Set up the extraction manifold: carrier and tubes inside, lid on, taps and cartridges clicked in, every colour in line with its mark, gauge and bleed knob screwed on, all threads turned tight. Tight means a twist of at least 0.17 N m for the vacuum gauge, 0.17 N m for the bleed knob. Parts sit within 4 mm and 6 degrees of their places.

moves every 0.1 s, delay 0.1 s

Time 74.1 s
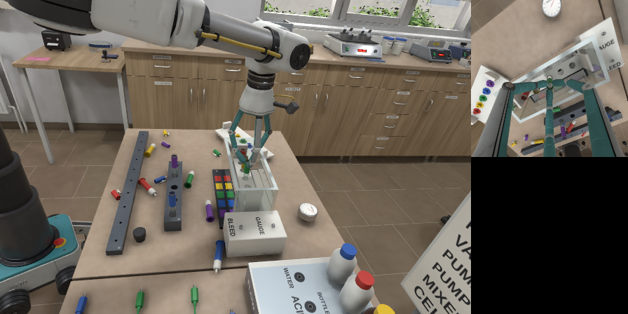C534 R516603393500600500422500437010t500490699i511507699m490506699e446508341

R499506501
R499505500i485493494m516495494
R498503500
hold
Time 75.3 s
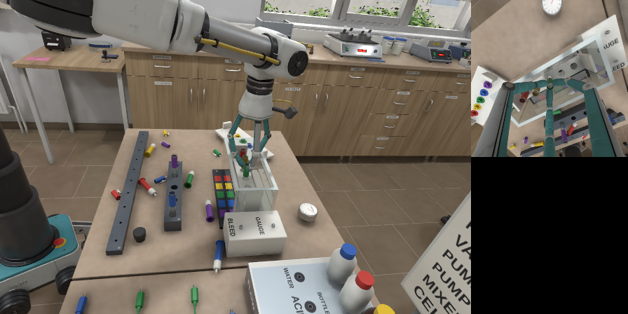C534 R516606393500600500422500437014t500488699i513507699m488507699e446509341

Rt500498500
Rt500498500i501501500m499501500
R498497500t500497500m499500500
R498488500
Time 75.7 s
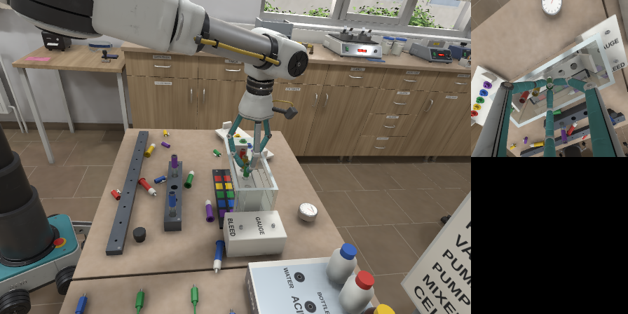C534 R516606393500600500422500437018t500486699i514508699m486509699e446509341

R498476500t500496500i502501500m498501500
R494458497t500495500i504502500m496502500
R487447492i504502500m496502500
R470453479
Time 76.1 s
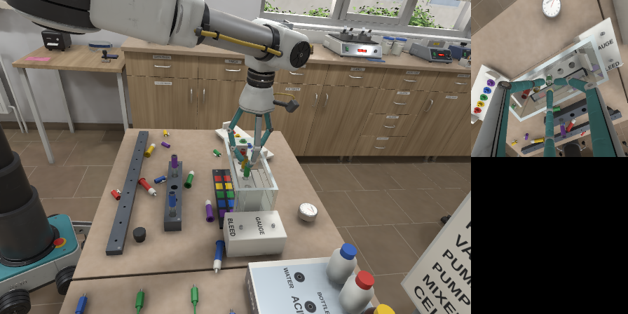C534 R516600393500600500422500437024t500481699i516509699m484510699e446507339

R452468466
R438483456
R432492452
R431499451
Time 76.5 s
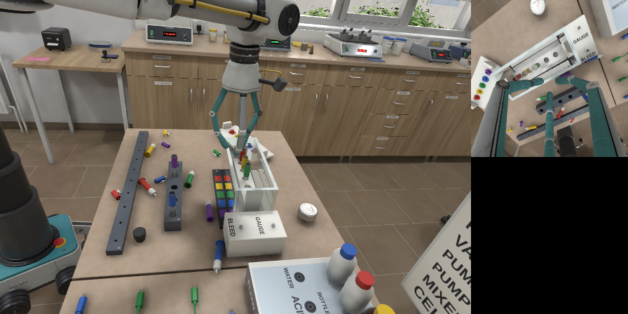C534 R500587382501600500422501437029t500479699i518510700m482511699e434499318

R432505453
R440514459
R452523468
R468528480
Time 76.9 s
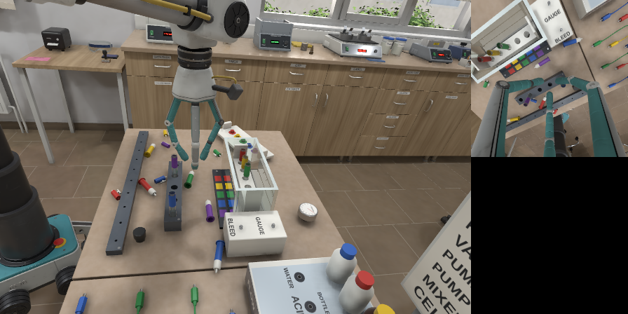C534 R479590367501600500422501437029t500479699i518511700m482511699e419493303

R482527489
R492519495
hold
hold
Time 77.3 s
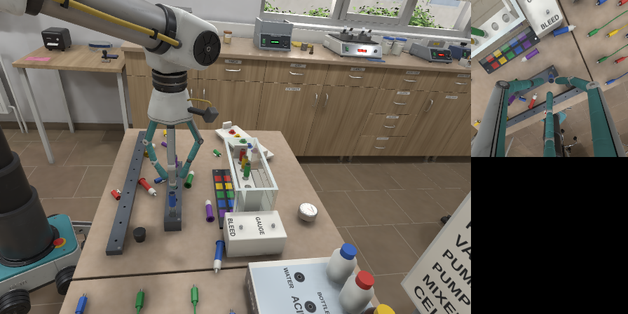C534 R473599363500600500422500437029t500479699i518511700m482511699e417493301

hold
R498499501
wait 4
R499498501
hold
hold
R499503501
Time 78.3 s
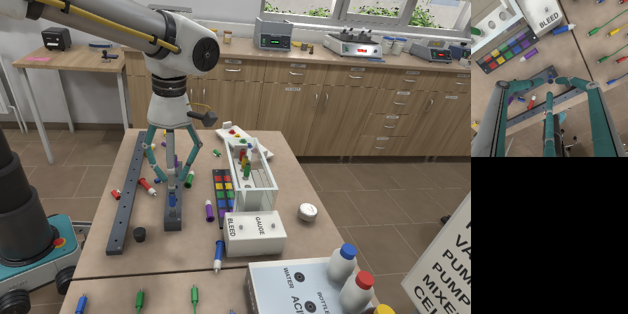C534 R473599363500600500422500437029t500479699i518511700m482511699e417493301

R499508501
R498516500
R498521500
R498519500
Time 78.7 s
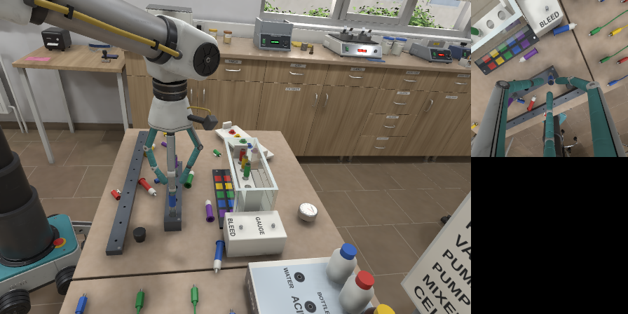C534 R473603363500600500422500437029t500479699i518511700m482511699e419494302

R498514500
R499507500
hold
R498500501
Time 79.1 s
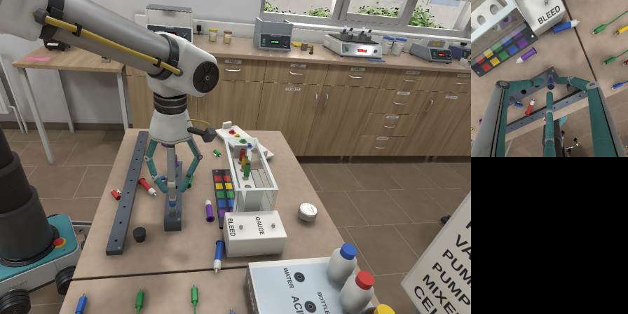C534 R473608363500600500422500437029t500479699i518511700m482511699e420495303

Rt500502500i498499500m502498500
Rt500504500i496498500m504497500
Ri496498500
Rt500504500i496498500m504498500
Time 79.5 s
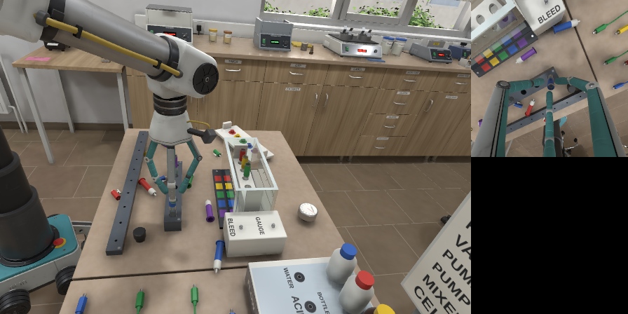C534 R473608363500600500422500437023t500482699i516509700m484509699e420495303

Rt500504500i496497500m504498500
Rt500504500i496497500m504498500
Rt500504500i496497500m504498500
Rt500504501i500501500m501500500
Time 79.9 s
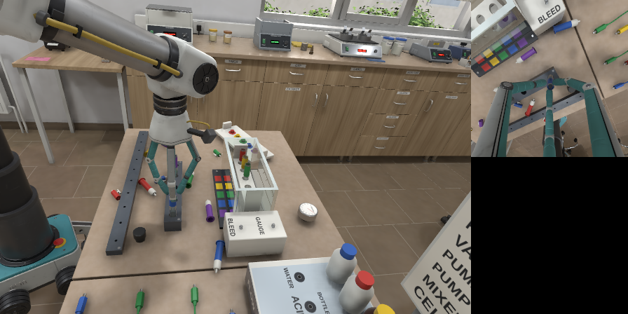C534 R473608363500600500422500437014t500487699i512506700m488507700e420495303

Rt500504501m500501500
Rt500501500
Rt500503498i492496497m507496497
Rt500506497i486492495m513492495
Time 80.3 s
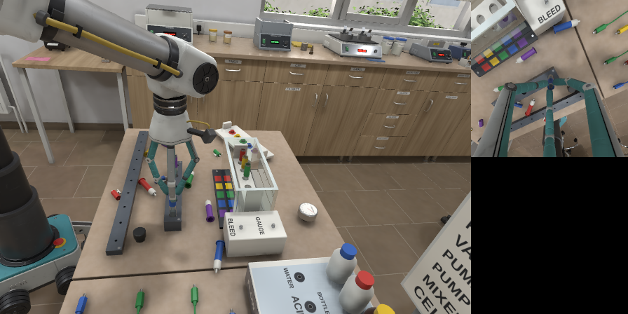C534 R473608363500600500422500437014t500490700i513508700m487508700e420495303

Rt500510496i484491494m516491494
hold
hold
hold
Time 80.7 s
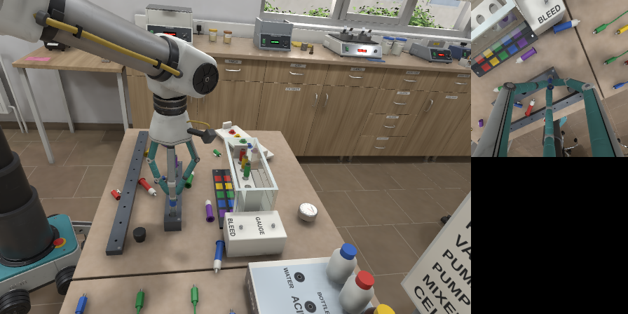C534 R473608363500600500422500437010t500491699i511506699m489505699e420495303

R499498500
R499494500m515493495
R498487500
R498471501
R498456500
R499447500
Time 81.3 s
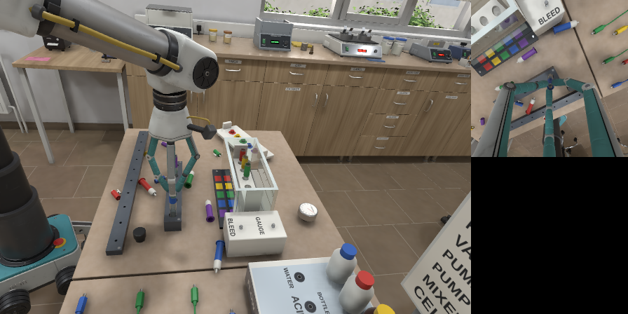C534 R473603363500600500422500437010t500491699i511506699m489505700e418493302

R498446500
R498453500
R498462501
R499476501m516494494
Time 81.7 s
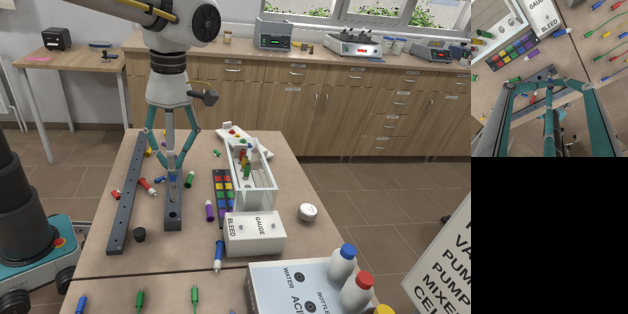C534 R473586363501600500422500437010t500491699i511506699m489506700e414490299

R499487501
hold
hold
R498498500
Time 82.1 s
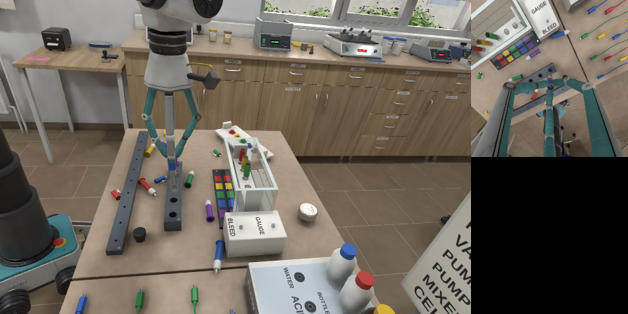C534 R473582363500600500422500437010t500491698i511506699m489506700e414490299

hold
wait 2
R507489505
R517478510
R534467519
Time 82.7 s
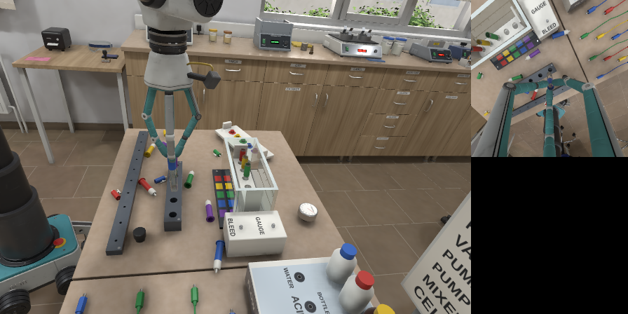C534 R474580363500600500422500437010t500491698i511506699m489506700e415490300

R548463525
R560470532e545515541
R567482535e549514551
R570496537t500508497i484493494m515492493e550511559
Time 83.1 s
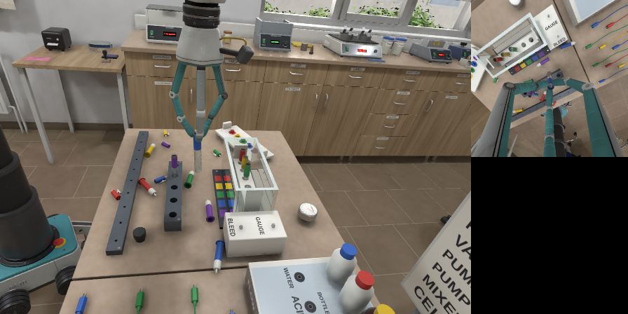C534 R491570371500600500422500437010t500491698i511506699m489506700e429495312

R568508536e545514562
R556523530e536513555
R540537522e525517544
R522544512
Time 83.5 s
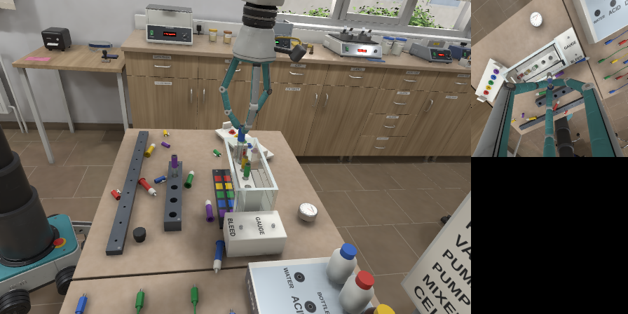C534 R513574382498600500422499437010t500491698i511506699m489506699e442500331

R509543504
R502536500
R499526499
R498516500
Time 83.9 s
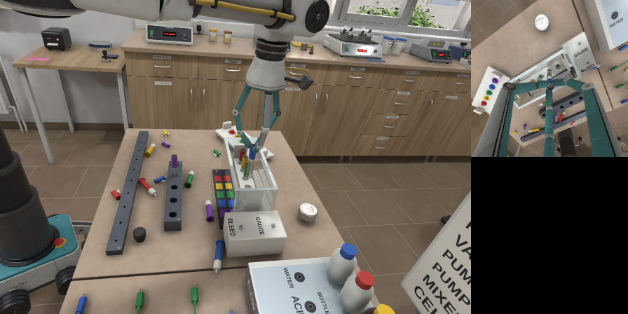C534 R518588384499600500422499437010t500491698i511506699m489506699e444504334

hold
Ri485492494m516494494
hold
hold
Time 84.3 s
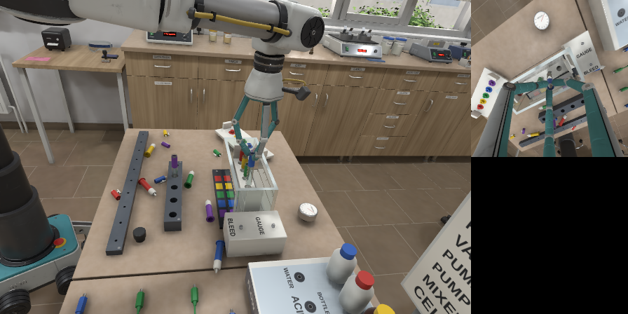C534 R518591384500600500422500437010t500491698i511506699m489506699e444505334

hold
hold
R498499500
R498500500
R498502499
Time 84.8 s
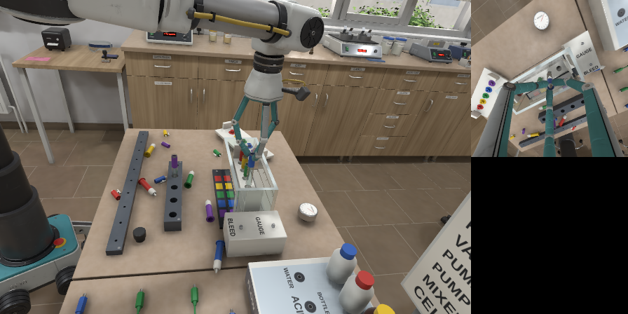C534 R517591384500600500422500437010t500491698i511506699m489506699e444505334

R498503500
R498504500
R498505500
R498506500
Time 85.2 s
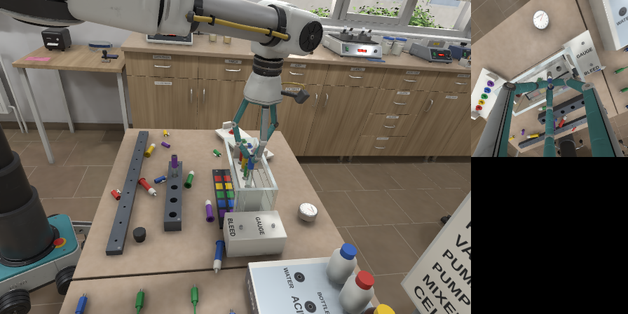C534 R517593384500600500422500437010t500491698i511506699m489506699e444505334

R498506500
R499506501t500507498i484493494m515492494
R499505501
R500505501
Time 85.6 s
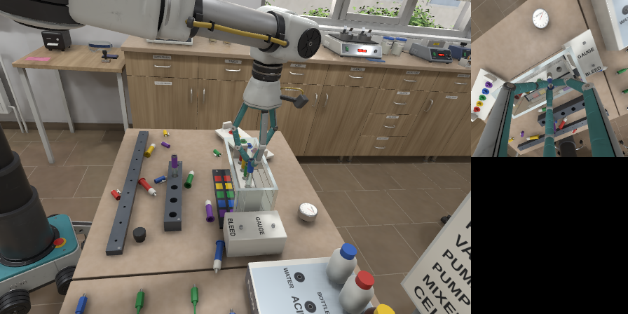C534 R518596384500600500422500437010t500491699i511506699m489506699e444506335

R500505501
R500506502
R499506502
R499505501
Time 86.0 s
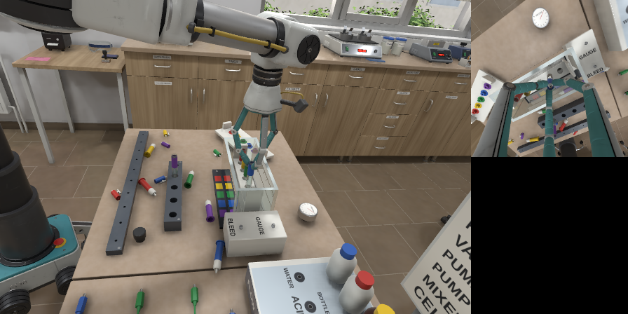C534 R518598384500600500422500437010t500491699i511506699m489505699e444507336

R498505500
R498505500
R498506500
R498506500
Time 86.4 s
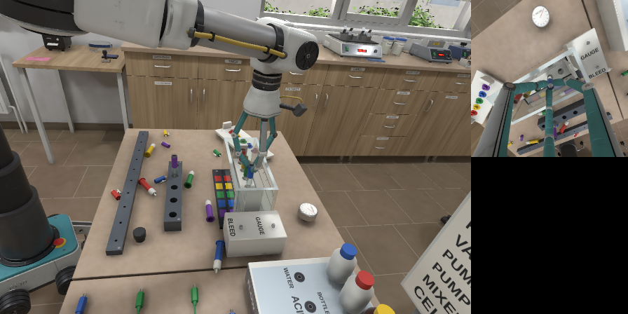C534 R518601384500600500422500437010t500491699i511506699m489505699e444508336

R498506500
R498506500
R498505501
R499505501m516494495
